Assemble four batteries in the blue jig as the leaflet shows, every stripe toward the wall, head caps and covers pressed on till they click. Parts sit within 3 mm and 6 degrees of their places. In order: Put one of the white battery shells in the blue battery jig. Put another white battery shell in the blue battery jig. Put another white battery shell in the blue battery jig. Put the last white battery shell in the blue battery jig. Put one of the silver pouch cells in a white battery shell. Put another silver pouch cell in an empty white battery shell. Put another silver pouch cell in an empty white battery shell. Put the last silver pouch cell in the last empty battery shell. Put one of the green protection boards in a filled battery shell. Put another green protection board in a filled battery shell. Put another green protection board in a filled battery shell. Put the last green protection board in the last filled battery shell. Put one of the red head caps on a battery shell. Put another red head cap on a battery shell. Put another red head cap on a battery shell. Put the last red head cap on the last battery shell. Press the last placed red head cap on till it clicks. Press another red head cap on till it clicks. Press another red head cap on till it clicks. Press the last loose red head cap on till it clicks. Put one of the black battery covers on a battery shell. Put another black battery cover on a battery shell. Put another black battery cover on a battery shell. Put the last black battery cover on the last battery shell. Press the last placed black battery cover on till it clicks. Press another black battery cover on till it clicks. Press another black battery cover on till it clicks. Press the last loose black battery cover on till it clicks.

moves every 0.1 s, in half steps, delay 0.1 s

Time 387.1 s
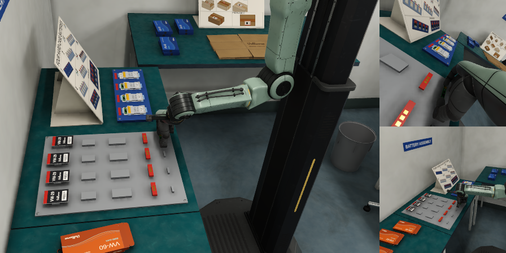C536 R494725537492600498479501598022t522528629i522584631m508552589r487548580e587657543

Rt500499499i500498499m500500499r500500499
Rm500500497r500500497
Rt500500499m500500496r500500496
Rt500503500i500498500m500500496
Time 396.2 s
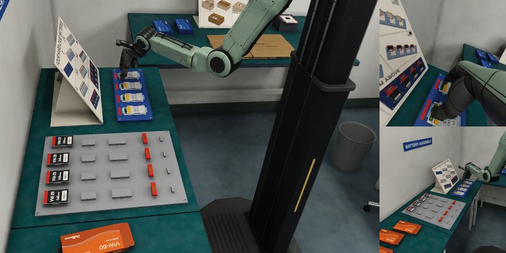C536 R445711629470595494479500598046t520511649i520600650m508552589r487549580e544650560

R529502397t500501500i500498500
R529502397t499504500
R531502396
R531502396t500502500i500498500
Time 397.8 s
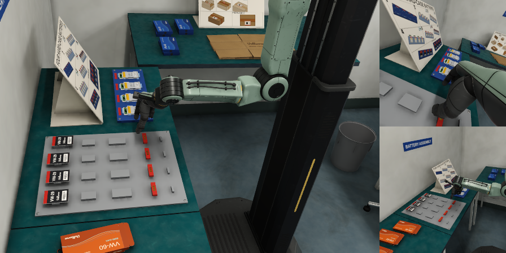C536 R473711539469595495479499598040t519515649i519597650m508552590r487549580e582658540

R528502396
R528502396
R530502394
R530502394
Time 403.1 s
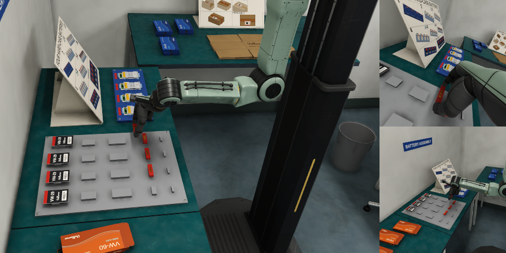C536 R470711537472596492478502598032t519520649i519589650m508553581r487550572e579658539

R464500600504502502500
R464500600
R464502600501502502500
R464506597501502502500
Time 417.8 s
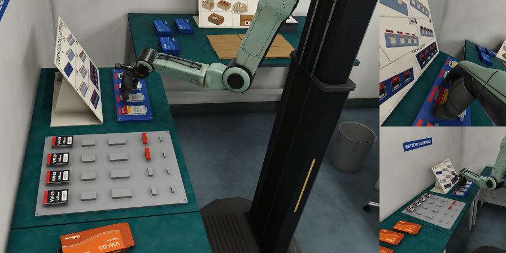C536 R451718600475597494478500598043t519514649i519598650m508553589r487549580e556656546

R508468474
R516474454
R525482435
R532490418
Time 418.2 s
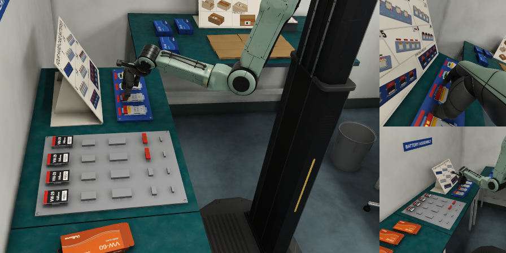C536 R454712593475597494478500598043t519514649i519598650m508553589r487549580e560657543

R537494404
R539498400
R539502400
R539504400
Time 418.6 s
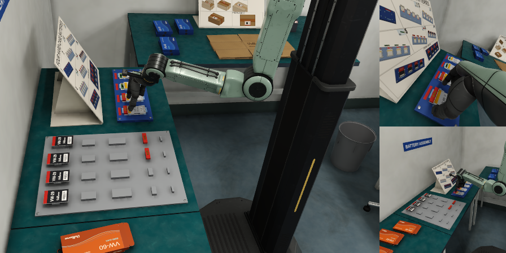C536 R463710570474597495478499598043t519514649i519598650m508553589r487549580e574658539

R538502399
R538502399
R538502399
R538502399
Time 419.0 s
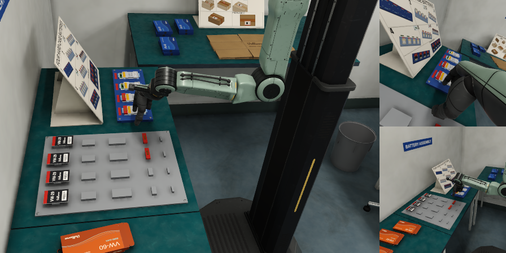C536 R470711550474596495479499598043t519514649i519598650m508553589r487549580e580658539

R536502400
R537504401499500498500
R537506401
R535510408
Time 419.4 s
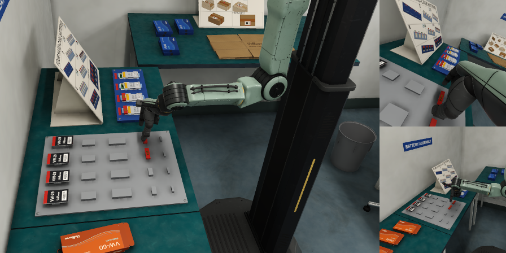C536 R480711526474596496479498598043t519514649i519598650m508553589r487549580e581658541

R528514423
R518518447
R510520470
R505512486
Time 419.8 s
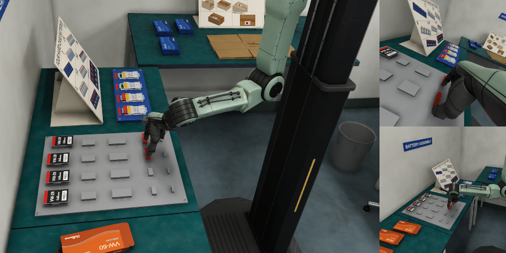C536 R484714514474596496479499598043t519514649i519598650m508553589r487549580e578658540

hold
hold
hold
R497514500
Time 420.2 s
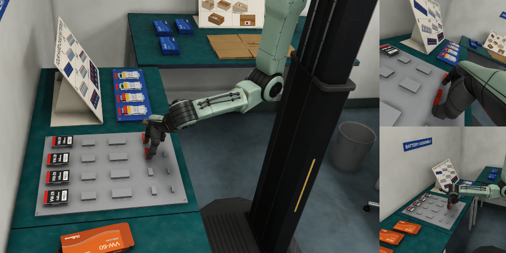C536 R485715513475597495479499598043t519514649i519598650m508553589r487549580e578658540

R497526500498500501500
R498528501
R501522502
R500514500
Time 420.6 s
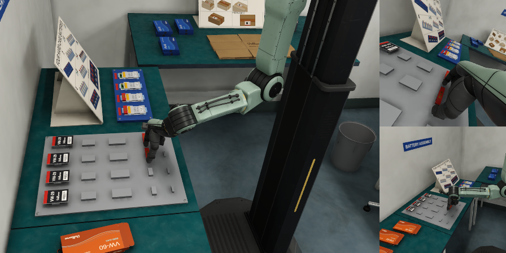C536 R484720513474596494479500598043t519514649i519598650m508553589r487549580e578658540

hold
R500500500
Rt500502500i500499500
Rt500506500i500495500
Rt500509500i500492500
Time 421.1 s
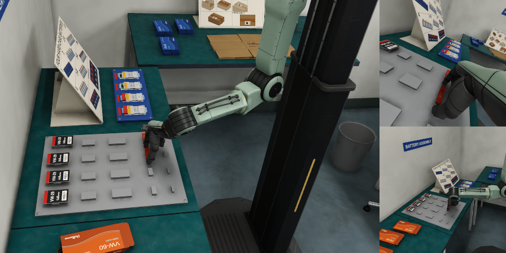C536 R484721513474596494479500598042t519515649i519598650m508553589r487549580e578658539

Rt500511500i500489500
Rt500502500i500497500
Rt500503499i500496499m500500497r500500497
Ri501496499m500500496r500500496
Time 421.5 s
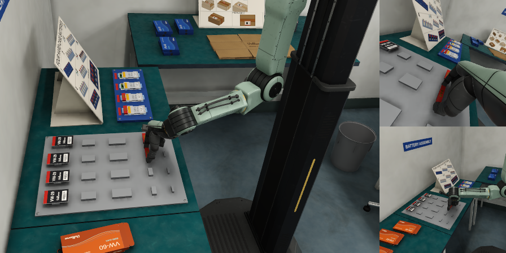C536 R484721513474596494479500598032t519521649i519592650m508553589r487549580e578658539

Rt501506499i501494499
Rm500500496r500500497
Ri500495500m500500496r500500497
Rm500500496r500500497
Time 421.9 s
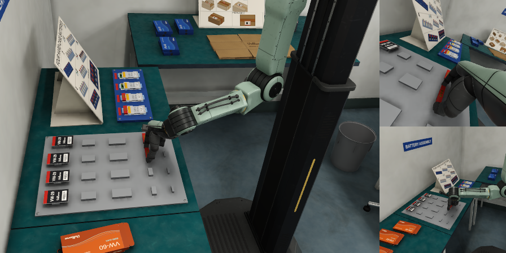C536 R484721513474596494479500598031t520521648i520590650m508553584r487549575e578658539

R500498500m500500497r500501497
R500486500
R498474501
R495466511
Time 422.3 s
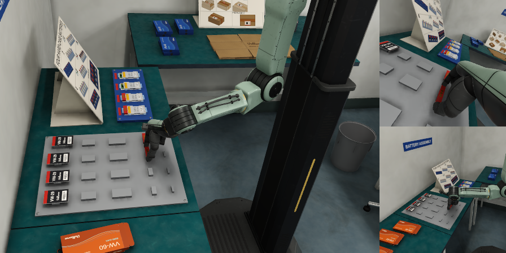C536 R484718513474596494479500598031t520521648i519591650m508553580r487550572e578658540

R493466525
R485472548
R476478569
R469486587500500500500
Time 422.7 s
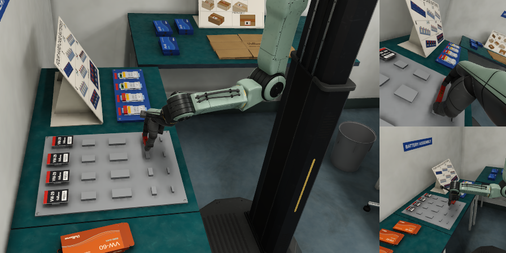C536 R482712521474596494478500598031t520521648i519591650m508553580r487550572e580658541

R466494596
R464498603
R465498605
R465498605
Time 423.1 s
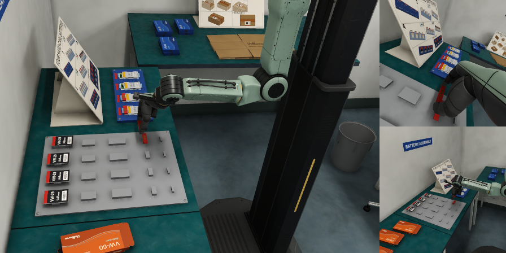C536 R474711542475597493478502598031t520521648i519591650m508553580r487550572e582658540

R464500603
R462500604
R465500605
R465498605
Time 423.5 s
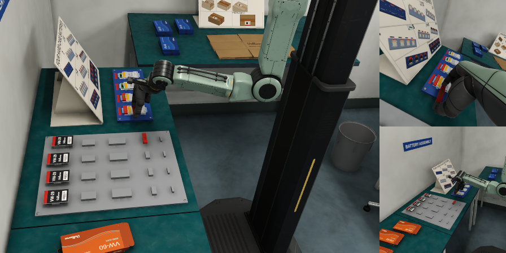C536 R466711565475597493478502598031t520521648i519591650m508553580r487550572e578658539

R465500605
R462500604
R462500604t499505500
R462498604
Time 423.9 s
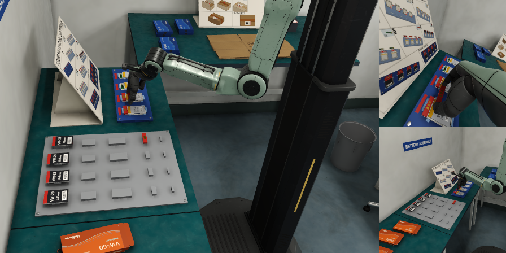C536 R458711588475597493478501598031t520521648i519591650m508553580r487550572e568658540

R465500605
R465502602
R466506599
R469512584
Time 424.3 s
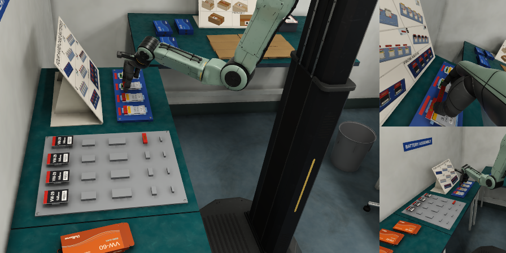C536 R450711610475597493478501598031t519521649i519591650m508553580r487550572e555655548

R477518566501502502500
R485522541
R491522521
R496516508
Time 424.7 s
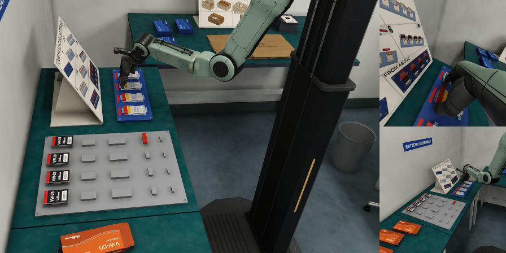C536 R445716623474596493479501598031t519521649i519591650m508553580r487550572e546652556

R500504503
hold
hold
R499504498
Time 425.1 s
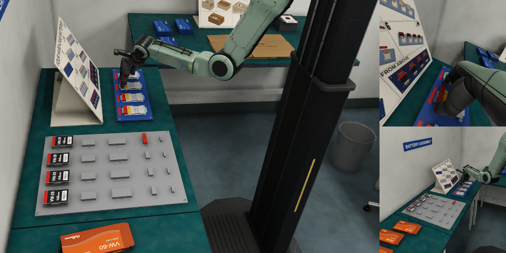C536 R445717623474596494479501598031t519521649i519591650m508553580r487550572e545652556

R500510497
R502512499503500500500
R502510499
R500508500
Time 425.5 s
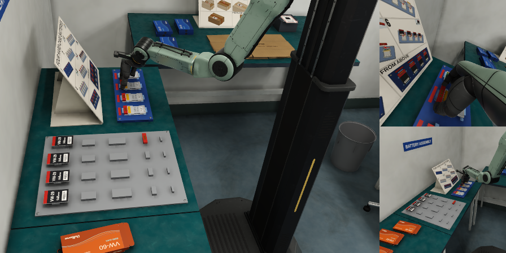C536 R445719623474596495479500598031t519521649i519591650m508553580r487550572e545652556

R500506500t501504499i501496499
R500504500t500501500i500499500
Rt500499500i500501500
hold
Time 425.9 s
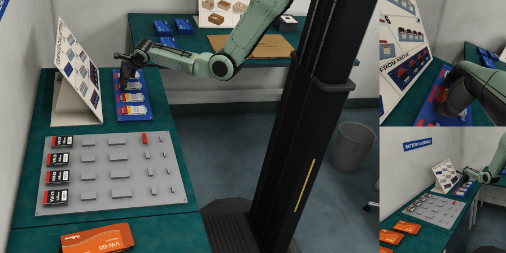C536 R445720623474596495479499598032t519521649i519591650m508553580r487550572e545652556

Rt500499500i500501500
Rt500498500i500501500
Rt500496500i500503500
Rt500492500i500506500m500500503r500499502
Rt500491500m500500506r500499505
Rm500500507r500499506
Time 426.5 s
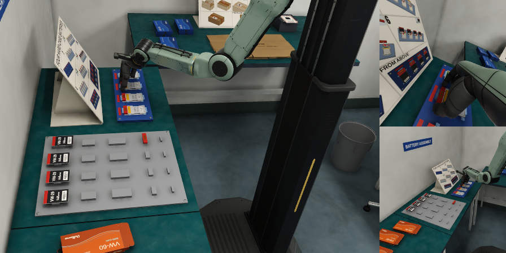C536 R445720623474596495479500598038t519517649i519595650m508553581r487550572e545652556

Rt501496500m500500505r500500505
Rm500500503r500500503
Rm500500502r500500502
Rt500502500
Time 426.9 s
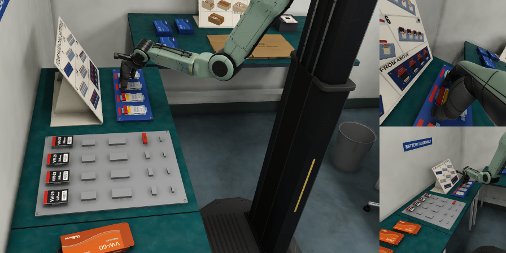C536 R445720623474596495479500598046t520511649i519598650m508552589r487549579e545652556

Rt499503500
R500498500
R500486500t499503500
R502474499t500502500i500499500
R506468488t500502500i500498500
R510468473t501505500i501495500m500500497r500500497
